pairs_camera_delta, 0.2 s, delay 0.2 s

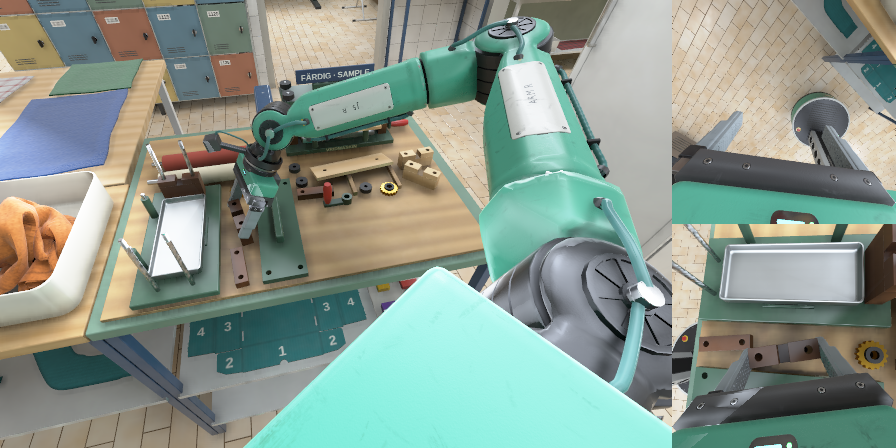R -197 -15 670, -45 74 49, -43 -66 61, 85. L -597 241 96, 0 68 73, 72 -51 47, 110. Base. Head -44 47. Camera 536, 0 -68 -73

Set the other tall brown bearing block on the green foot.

R: position x=-25 y=-28 z=-92 rotation rx=+0.2 ry=-14.4 rz=-15.4 grip=-10 | L: position x=+1 y=+0 z=+0
